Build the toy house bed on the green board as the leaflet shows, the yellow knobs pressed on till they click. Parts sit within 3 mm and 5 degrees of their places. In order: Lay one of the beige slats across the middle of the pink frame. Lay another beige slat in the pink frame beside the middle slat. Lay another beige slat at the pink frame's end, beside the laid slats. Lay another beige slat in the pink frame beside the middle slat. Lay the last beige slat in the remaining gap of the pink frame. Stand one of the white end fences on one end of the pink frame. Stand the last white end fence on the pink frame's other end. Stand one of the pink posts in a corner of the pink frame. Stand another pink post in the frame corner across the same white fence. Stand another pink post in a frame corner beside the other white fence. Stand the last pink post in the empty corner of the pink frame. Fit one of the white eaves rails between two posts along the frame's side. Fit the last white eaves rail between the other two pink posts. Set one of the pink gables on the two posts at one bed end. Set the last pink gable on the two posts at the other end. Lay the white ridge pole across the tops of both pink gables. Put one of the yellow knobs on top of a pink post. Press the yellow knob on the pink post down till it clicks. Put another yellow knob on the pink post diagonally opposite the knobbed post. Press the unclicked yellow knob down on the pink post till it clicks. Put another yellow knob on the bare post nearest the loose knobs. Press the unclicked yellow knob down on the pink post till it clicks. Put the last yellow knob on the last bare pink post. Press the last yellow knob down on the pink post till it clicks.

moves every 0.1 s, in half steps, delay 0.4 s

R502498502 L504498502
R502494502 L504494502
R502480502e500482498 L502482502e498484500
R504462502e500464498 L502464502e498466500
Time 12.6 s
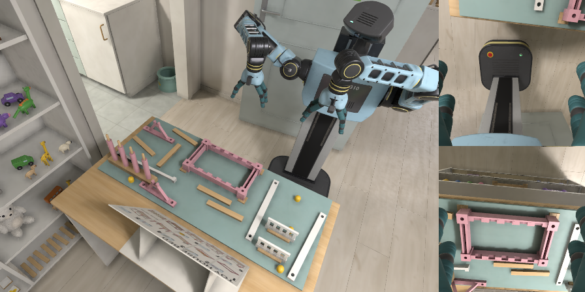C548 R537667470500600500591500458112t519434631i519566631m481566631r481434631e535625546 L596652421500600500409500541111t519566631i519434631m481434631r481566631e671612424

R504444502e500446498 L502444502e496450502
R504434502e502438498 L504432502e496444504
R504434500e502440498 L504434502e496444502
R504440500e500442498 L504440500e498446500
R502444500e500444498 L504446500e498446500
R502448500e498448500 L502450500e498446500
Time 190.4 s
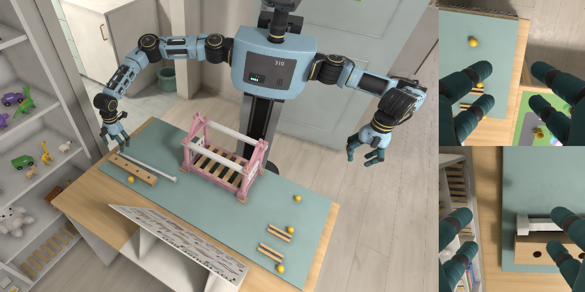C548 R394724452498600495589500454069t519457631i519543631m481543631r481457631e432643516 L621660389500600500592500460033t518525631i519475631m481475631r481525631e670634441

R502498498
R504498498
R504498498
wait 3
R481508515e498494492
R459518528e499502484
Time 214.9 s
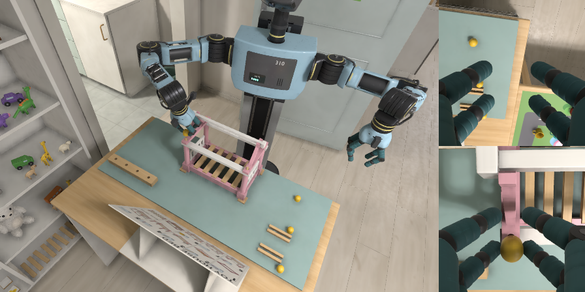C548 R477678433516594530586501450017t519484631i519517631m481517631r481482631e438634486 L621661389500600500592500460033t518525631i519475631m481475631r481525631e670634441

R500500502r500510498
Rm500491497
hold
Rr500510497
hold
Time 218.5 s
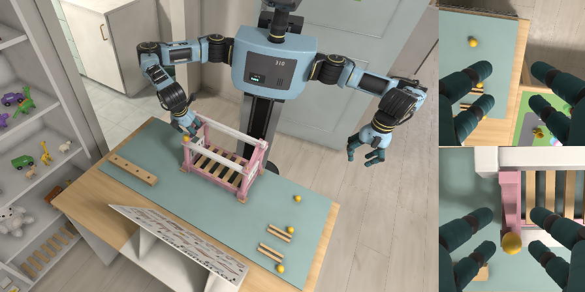C548 R477679433516594530586501449032t519476631i519524631m481524631r481476631e437635487 L621661389500600500592500460033t518525631i519475631m481475631r481525631e670634441

Rm500491501r500509501
Rm500490500r500510500
Rm500491499r500509499
hold
Rm500496500
hold
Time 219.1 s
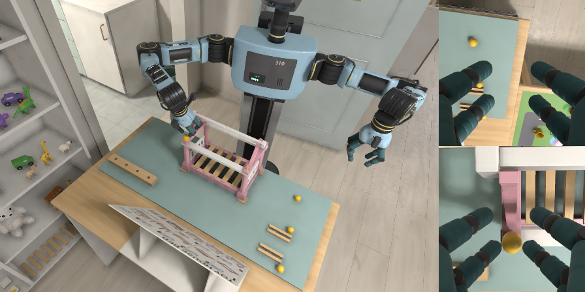C548 R477679433516594530586501449032t519476631i519524631m481515632r481485632e437635487 L621661389500600500592500460033t518525631i519475631m481475631r481525631e670634441

hold
R500504504
R500510504
R500516504
R500516502
R500516502
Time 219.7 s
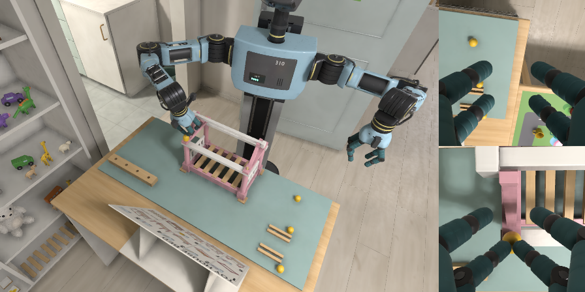C548 R477679433516594530586501449032t519476631i519524631m481508631r481492631e437635487 L621661389500600500592500460033t518525631i519475631m481475631r481525631e670634441

R500512502m500499499r500502500
R500508502r500503501
R498506502m500498499r500504501
R498504502r500504501
Rm500495499
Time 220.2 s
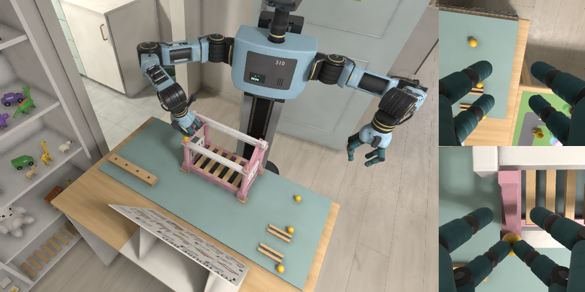C548 R477680433516594530586501449032t519476631i519524631m481509631r481491631e437635487 L621661389500600500592500460033t518525631i519475631m481475631r481525631e670634441

hold
hold
R496478504500498500500m500499500r500499500 L484506507500502500500
R486448505496494500500m500501500r500500499 L469520513500504500500
R454420508482480503500t500497500i500503500m500507500r500495499e491472528 L451550518500506500500
R420410513470466505500t500496500m500517500r500481499e484470553 L445580524500506500500
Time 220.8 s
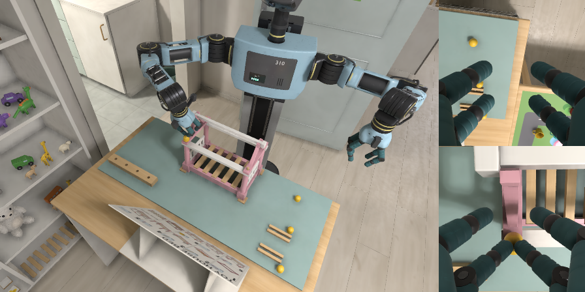C548 R477680433516594530586502449032t519476631i519524631m481510632r481493632e437635487 L621661389500600500592500460033t518525631i519475631m481475631r481525631e670634441

R393414516460452510500t500499501i500501500r500482500e481476571 L441602526500506500500
R383424519459448514500t500501500m500511499e481488581 L441612526500508500500
R393448516463452516500e485498575 L439622525500508500500
R414472512471462515500e491502560 L439630523500508502500
R446490506482476511500 L441638522500508502500
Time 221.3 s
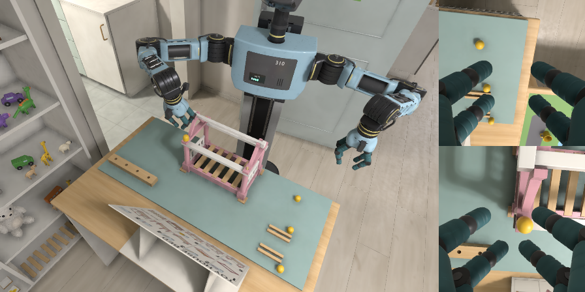C548 R466667434510598519593497464037t519473631i519526631m481521632r481481631e435631494 L612672392500600500590500457033t518525631i519475631m481475631r481525631e669636440

R474498503 L445642522498506502500
L451646520498506502500
L459644518
L473628515498504500500
L484604511
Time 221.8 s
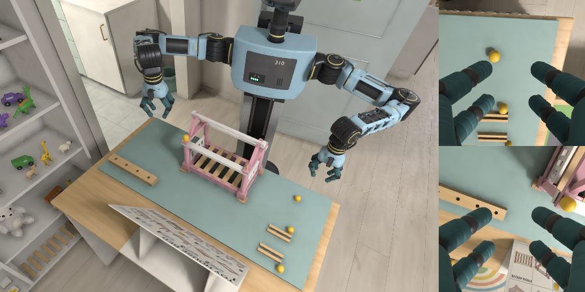C548 R450660436501600501599499488035t519475631i519526631m481525631r481475631e433631505 L600698396501600501588500452033t518525631i519475631m481475631r481525631e665644436

L494568506
hold
L500512502
L500502502500500502500
hold
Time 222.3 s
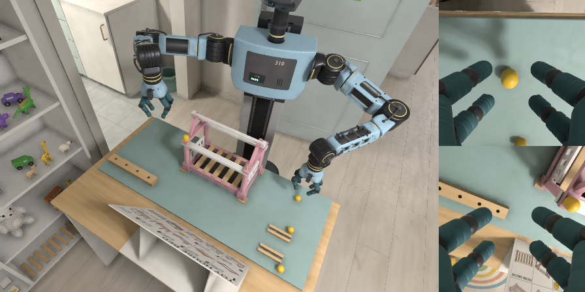C548 R449660436500600500599500489035t519475631i519526631m481525631r481475631e433631506 L594724399501600500587499450033t518525631i519475631m481475631r481525631e660653433

hold
hold
hold
hold
hold
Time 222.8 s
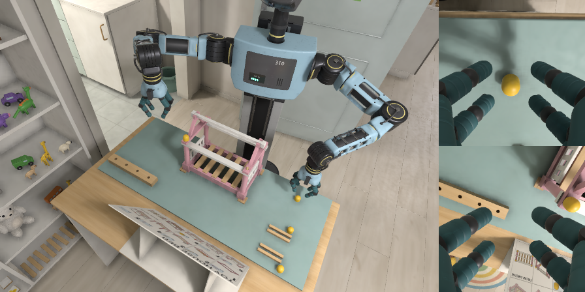C548 R449660436500600500599500488035t519475631i519526631m481525631r481475631e433631506 L594724399500600500587500450033t518525631i519475631m481475631r481525631e660653433

R504498502
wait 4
L498520500
R500500502 L496540500
L498550500e486512493
L500544500
L500532500498500500500
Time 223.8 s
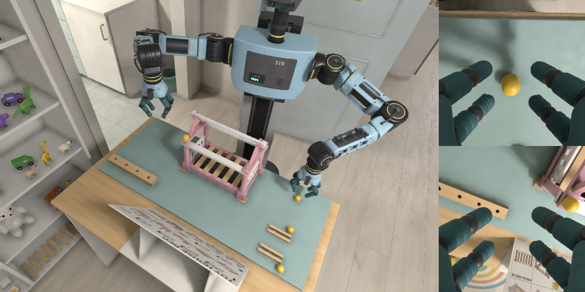C548 R450660436500600500599500489035t519475631i519526631m481525631r481475631e433631505 L594725399500600500587500450033t518525631i519475631m481475631r481525631e660653433

L500520502
L502510502
hold
hold
hold
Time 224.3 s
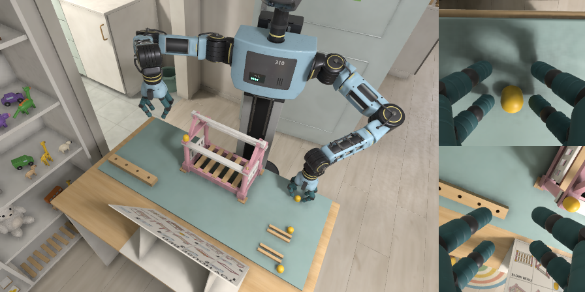C548 R450660435500600500599500488035t519475631i519526631m481525631r481475631e433631506 L593733398500600500586500450033t518525631i519475631m481475631r481525631e658656432

Lt500495500i500506500m500506500r500496500
hold
Lt500495500i500506500m500506500r500496500
Lt500495500i500505500m500505500r500496501
Lr500496501
Lt500499500i500502500m500502500r500498500
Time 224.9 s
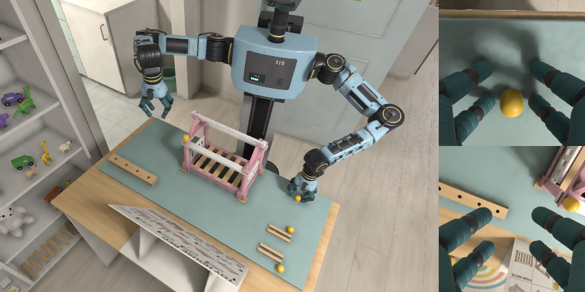C548 R450660436500600500599500488035t519475631i519526631m481525631r481475631e433631506 L593734398500600500586500450027t518521631i519478632m481478632r481523631e658656432

L500494502t500496499i500507498m500507498r500494498
L496468504t501500500i500501500m500502499r500496499
L490436510t501500500
L475398525t500501500
L458374542r500496499
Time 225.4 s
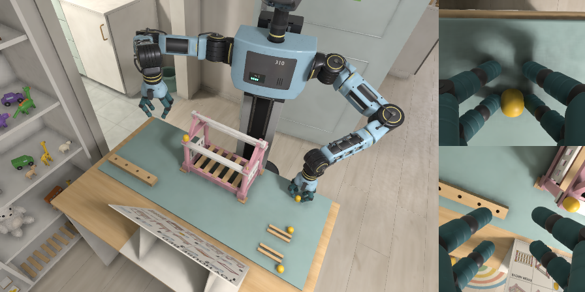C548 R450660436500600500599500488035t519475631i519526631m481525631r481475631e433631506 L593734398500600500586500450017t518517631i519483631m481482632r481519631e658656432

L438364559i500499500m500503499
L425366569r500496499
L415372578e442470452
L411378582m500504499r500495499
L413386582
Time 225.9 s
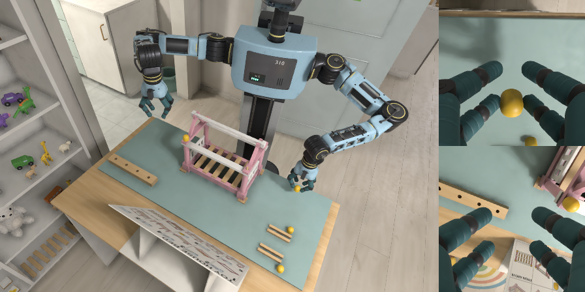C548 R450660436500600501599500488035t519475631i519526631m481525631r481475631e433631506 L587714404500600499587500450016t519516631i519484631m481482631r481518631e658651431

L417394582
L417402580m500505499
L419412577r500495499e398444460
Re500494502 L427442571e409450470
Re500502498 L440474559m500506499e427464481
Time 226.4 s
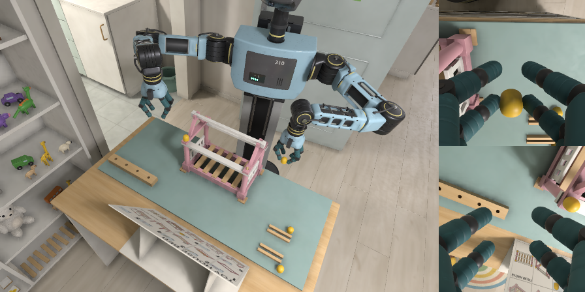C548 R449660436500600501599500488035t519475631i519526631m481525631r481475631e433631506 L568688421500600499587499450016t519516631i519483631m481482631r481517631e645645421

L462496540
hold
Lm500506498r500494498
hold
hold
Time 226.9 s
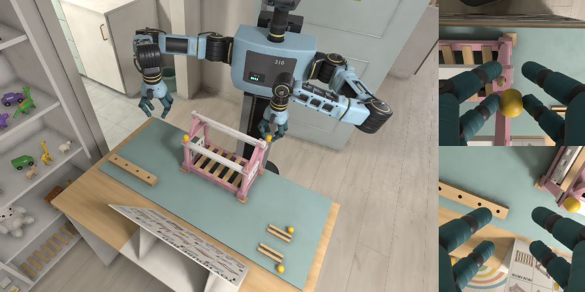C548 R449661436500600500599500489035t519475631i519526631m481525631r481475631e433631506 L555679432501600499587499450016t519516631i519483631m481482632r481517632e628637414

Lm500507498
L502510502
L502526500m500507497
L504536500r500493498
L504532502
L504524502
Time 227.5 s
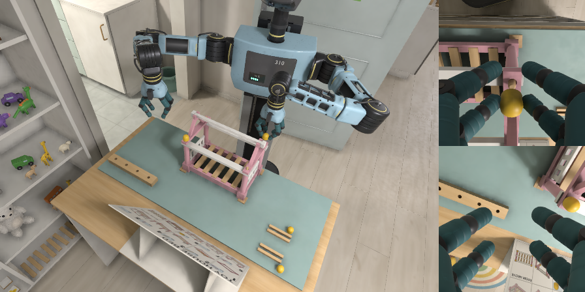C548 R449660436500600500599500488035t519475631i519526631m481525631r481475631e433631506 L554679433500600500586500450016t519516631i519483631m481482632r481517632e627637414

L502518502
L502512502m500507498r500493497
Lr500492497
hold
Lm500508498
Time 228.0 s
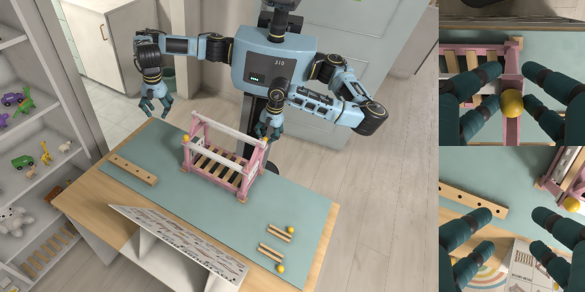C548 R449660436500600500599500488035t519475631i519526631m481525631r481475631e433631506 L554686432500600500586500450016t519516631i519483631m481483631r481518632e628640414

hold
hold
Lt500508500i500493500m500490500r500509500
Lm500489499r500511499
Lm500490499r500511499
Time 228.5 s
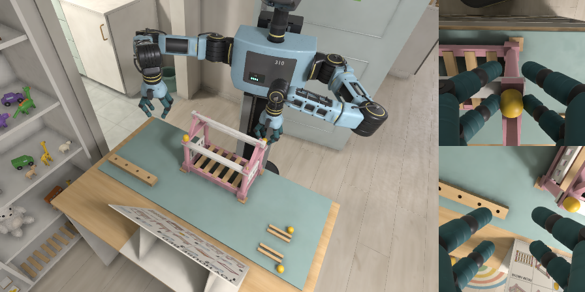C548 R449660436500600500599500488035t519475631i519526631m481525631r481475631e433631506 L554686433500600500586500450016t519516631i519483631m481483631r481517631e628641414

Lr500506500
Lm500501500r500500501
Lr500497501
hold
Lm500502501
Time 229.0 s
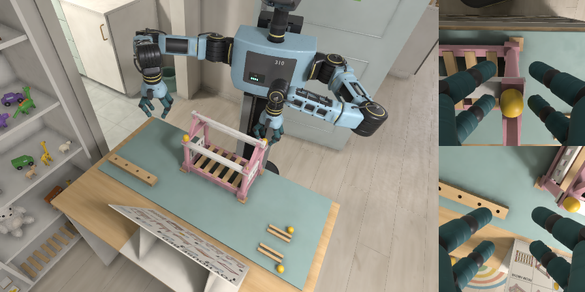C548 R449660436500600500599500488035t519475631i519526631m481525631r481475631e433631506 L554686433500600500586500450030t519524631i519477631m481473631r481527630e628641414

hold
Lm500501500
hold
hold
L502488500
L502476502
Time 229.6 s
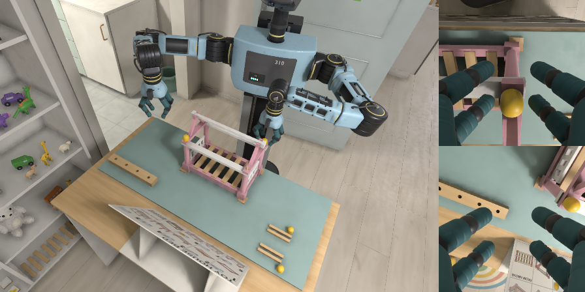C548 R449660436500600500599500488035t519475631i519526631m481525631r481475631e433631506 L554686433500600500586500450031t519524631i519476631m481476631r481525631e628641414

L502466502
L500468502
L500478502
hold
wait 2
Lm500509500r500492500
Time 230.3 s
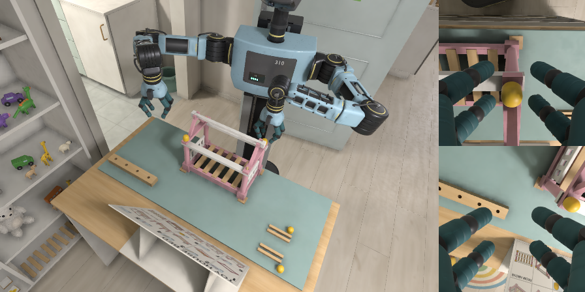C548 R449660436500600500599500488035t519475631i519526631m481525631r481475631e433631506 L554682433500600500586500450031t519524631i519476631m481476631r481525631e627639414

Lm500509502r500490501
Lm500509501r500490500
Lm500510500r500489500
Lm500508499r500491499
hold
hold
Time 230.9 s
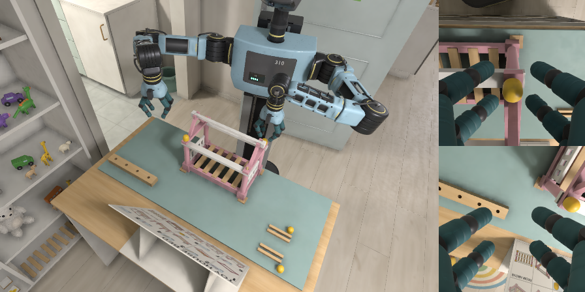C548 R449660436500600500599500488035t519475631i519526631m481525631r481475631e433631506 L554681433500600500586500450031t519524631i519476631m481482632r481518632e627638414

Lm500502500
Lm500501500
hold
hold
L504502500
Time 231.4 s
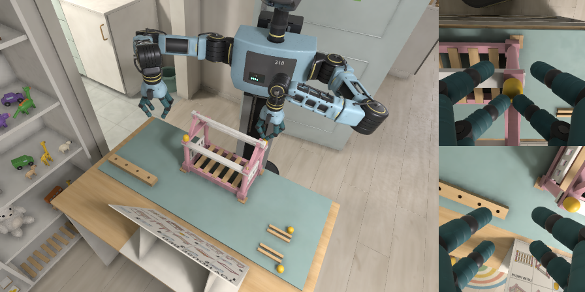C548 R449660436500600500599500488035t519475631i519526631m481525631r481475631e433631506 L554681433500600500586500450031t519524631i519476631m481492631r481508631e627638414

L504506500
L504512500
L504516502
L504514502
Lr500501501
L502508500m500501500
L502504500m500502500r500502502
Lr500503503
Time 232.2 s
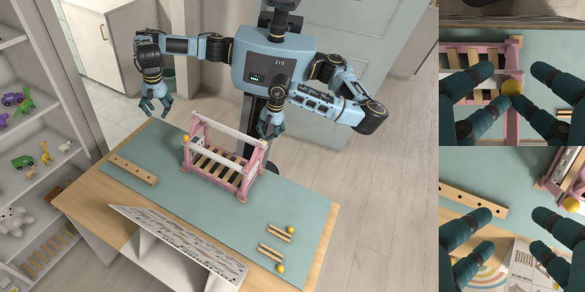C548 R449660436500600500599500488035t519475631i519526631m481525631r481475631e433631506 L554682432500600499587500450031t519524631i519476631m481491631r481507631e627639414

Lm500503500
hold
hold
hold
L504476500m500499500r500499499
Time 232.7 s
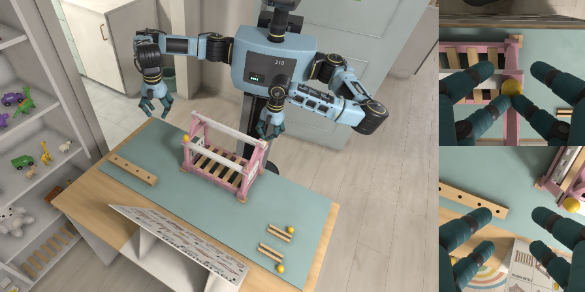C548 R449661436500600500599500488035t519475631i519526631m481525631r481475631e433631505 L554682432500600499587499450031t519524631i519476631m481492631r481509632e627639414

Re500500500 L506446494m500499500r500499500e502470500
L513410475t500502500i500498500m500496500r500503500e514440503
L522394451t500505500i500496500m500482500r500518499e526418511
L533416417t500502500i500499500r500517499e545430516
L543454386t500499500m500487499r500513499e553460518
L548500366m500494499r500505499
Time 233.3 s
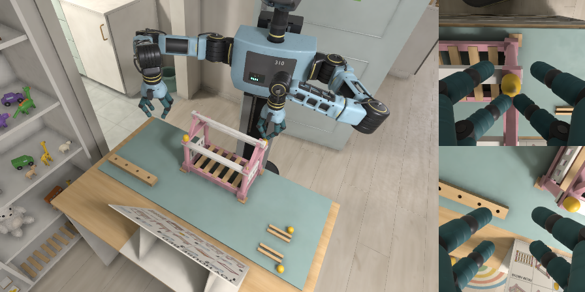C548 R449661435500600501599500488035t519475631i519526631m481525631r481475631e433631506 L554675431500600500586500450032t519524631i519476631m481491632r481509632e628635414

L552534360500500500500
L552560362
L551574368
L549584374
L547592380
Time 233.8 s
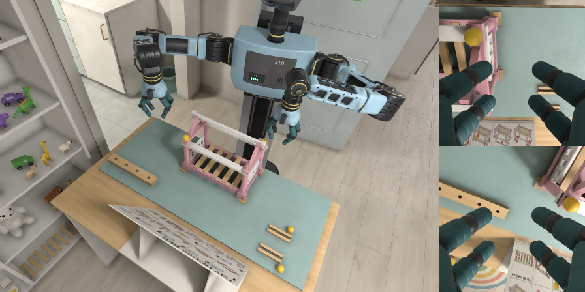C548 R449660436500600500599500488035t519475631i519526631m481525631r481475631e433631506 L562667409500600501586501450034t519525631i519475631m481475631r481525631e637628417

L543604386
L542612392
L538624404
L533632417
L525642435
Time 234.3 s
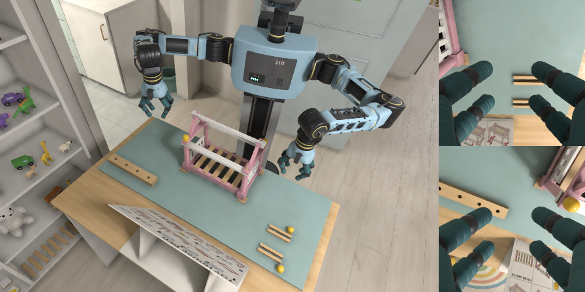C548 R449660436500600500599500488035t519475631i519526631m481525631r481475631e433631506 L572683383500600502586501450034t519525631i519475631m481475631r481525631e639636418

L520644453
L513632471
L507608486
L504570496
L502538502
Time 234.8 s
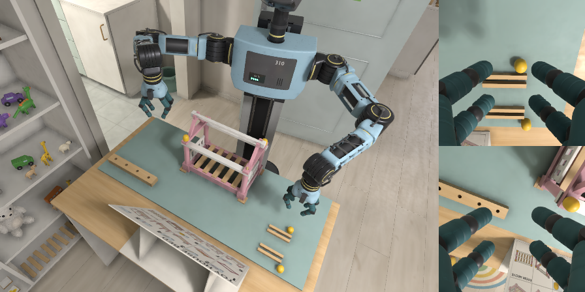C548 R449660435500600500599500488035t519475631i519526631m481525631r481475631e433631506 L578713365500600502586501450034t519525631i519475631m481475631r481525631e634647417

hold
hold
hold
hold
L502520502
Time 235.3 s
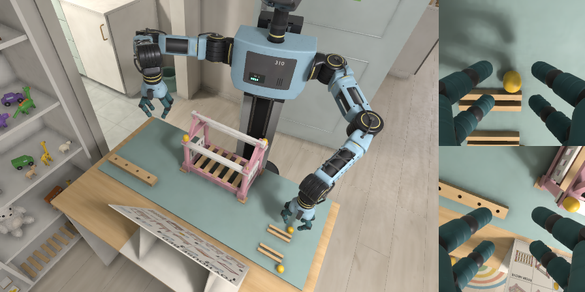C548 R449660436500600500599500488035t519475631i519526631m481525631r481475631e433631506 L579724363500600500586500450034t519525631i519475631m481475631r481525631e632653417

L504540502
L504550502e484516501
L504546502
L502532502
L502520502
hold
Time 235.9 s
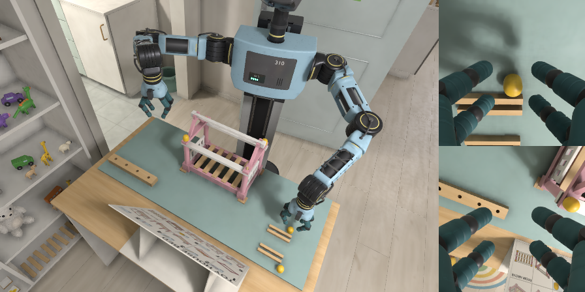C548 R449660436500600500599500488035t519475631i519526631m481525631r481475631e433631506 L579729364500600500586500450034t519525631i519475631m481475631r481525631e630655417

hold
hold
L500500502
hold
hold
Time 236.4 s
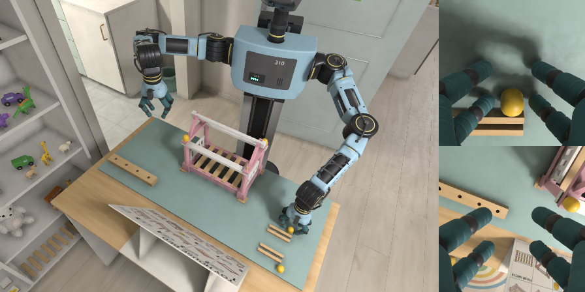C548 R449660436500600500599500488035t519475631i519526631m481525631r481475631e433631506 L579734364500600500586500450034t519525631i519475631m481475631r481525631e629656417

Lt500496500i500506500m500505500r500495500
hold
Lt500496500i500506500r500495500
Lt500496500i500505500m500505500r500495500
Lt500496500m500504500r500496500
Lt500497499i500507498m500505498r500494498
Lt500489496i500519492m500518493r500482493
Lt500482492i500529484m500529485r500470485
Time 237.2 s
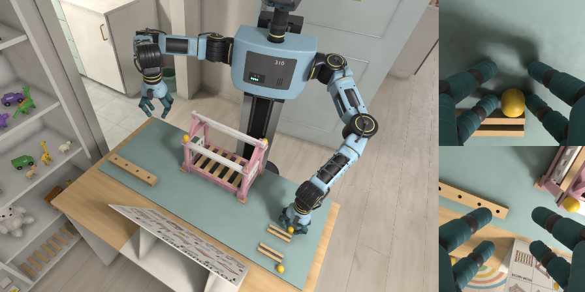C548 R449660436500600500599500488035t519475631i519526631m481525631r481475631e433631506 L579734364500600500586500450024t519521631i519480631m481479631r481520631e629656417

L500484504i500525486m500529486r500471485
L498458506t500493496i500512493m500525488r500475487
L489422512t500508504i500485506m500500501r500500501
L475392525t500509504i500484506
L460372538r500500501
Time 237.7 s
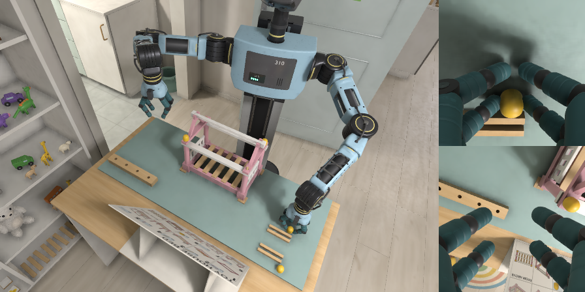C548 R449660436500600500599500488035t519475631i519526631m481525631r481475631e433631506 L579734364500600500586500450000t519509627i519498625m481483630r481516630e629656417

L446366550i500492503m500502501e504446492
L438366557502502500500e492446490
L433368563t500499500i500500501m500503500e480446489
R502498502 L429370565r500497499
L427372567m500504499
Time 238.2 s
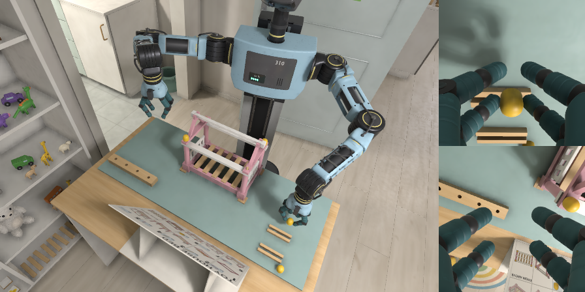C548 R450660436500600501599500488035t519475631i519526631m481525631r481475631e433631506 L573713369500600499586500450017t519517631i519484630m481481632r481518632e633648417

L425376569r500496499
L423378571m500504498
L419384575m500504498r500496499
L415390580m500504498e424448497
L415424580m500504498r500495498e426458501
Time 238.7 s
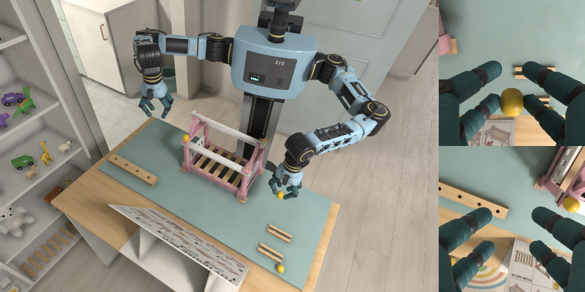C548 R449660436500600501599500488035t519475631i519526631m481525631r481475631e433631506 L560689380500600499586500449017t519516631i519483631m481482632r481518632e628638414

L419480575m500505498
L438534559
L463568536r500495498
L487566517r500494498
L498544506
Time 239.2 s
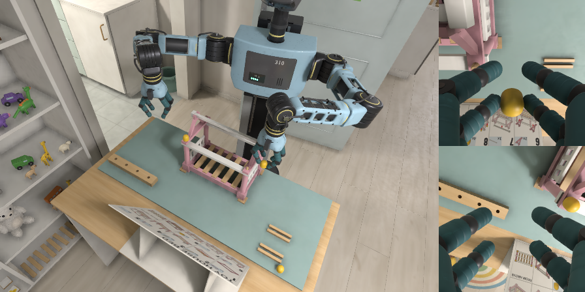C548 R449660436500600501599500488035t519475631i519526631m481525631r481475631e433631506 L542668395500600500586500449016t519516631i519484631m481482631r481518632e614629414

hold
Lm500506499
Lr500493498
hold
Lm500506498
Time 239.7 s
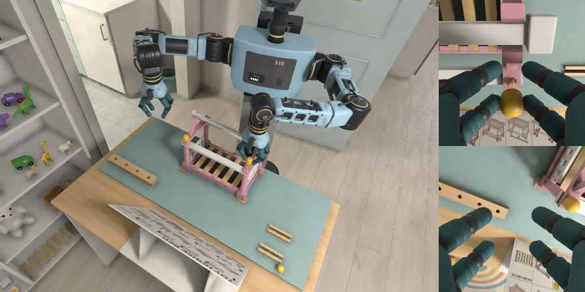C548 R450660435500600501599500489035t519475631i519526631m481525631r481475631e433631506 L536679400500600500586500449016t519516631i519484631m481482631r481518631e610634413

Lm500507498
L504500500
L502508500r500493498
L502518498500500502500
L502524498m500507497r500492498
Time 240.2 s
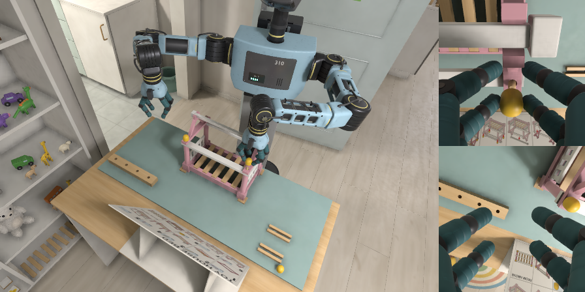C548 R449660436500600500599500488035t519475631i519526631m481525631r481475631e433631506 L535679400500600500586500449016t519516631i519484631m481482632r481517631e611634413

L502526498m500508497
L504524500
L502520502
L502516502
L502514502
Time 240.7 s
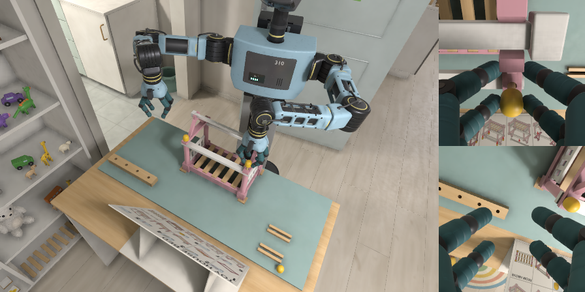C548 R449660436500600500599500488035t519475631i519526631m481525631r481475631e433631506 L535683400499600500586501449016t519516631i519484631m481483631r481517631e611636413

Lr500491498
Lm500508497
hold
Lm500509497r500491497
hold
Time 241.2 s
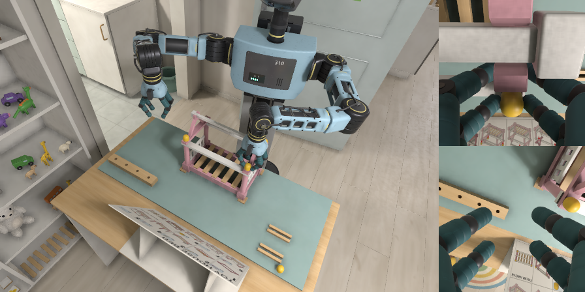C548 R449660436500600500599500488035t519475631i519526631m481525631r481475631e433631506 L535686400499600500586501449016t519516631i519484631m481483631r481517632e611638413

hold
Lt500508500i500492500m500491500r500510500
Lm500489500r500512500
Lm500489499
Lm500494500r500506500
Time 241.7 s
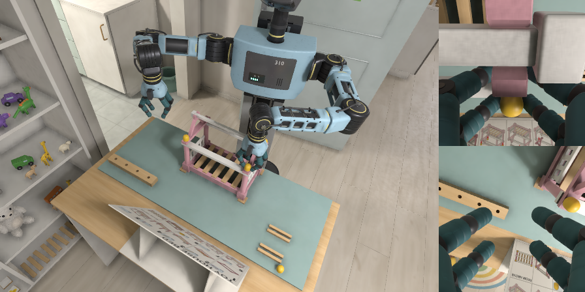C548 R449660436500600500599500488035t519475631i519526631m481525631r481475631e433631506 L535686400499600500586501449016t519516631i519484631m481483631r481517632e611638413

Lm500501500r500499500
Lr500497499
Lm500504500r500496499
Lm500502500
hold
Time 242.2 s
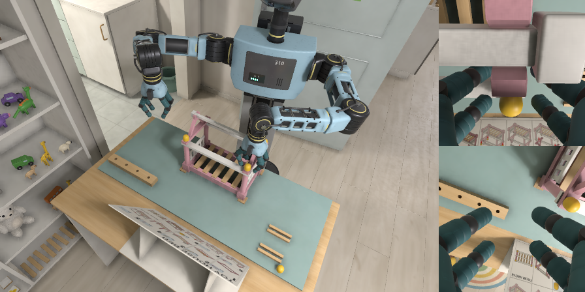C548 R449660436500600500599500488035t519475631i519526631m481525631r481475631e433631506 L535686400499600500586501449032t519524631i519476631m481473631r481527632e611638413

hold
L502486502
L502474502
L502466502
L502468500
L502478500
hold
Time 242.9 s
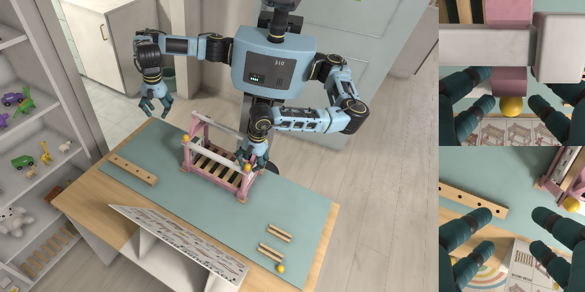C548 R449660436500600500599500488035t519475631i519526631m481525631r481475631e433631506 L535685400499600500586501449032t519524631i519476631m481476631r481524631e611637413

hold
L504498502
hold
hold
Lm500509501r500491501
